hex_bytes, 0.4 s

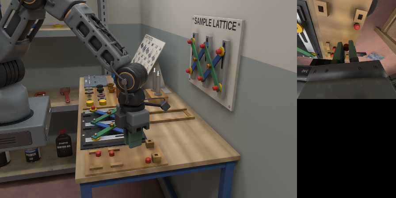R -45 368 652, 0 100 0, 55 0 -83, 15. Base. Camera 440, 0 34 94, 100 0 0

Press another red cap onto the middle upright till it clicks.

9EB3CB7DA800800800FFF800800800
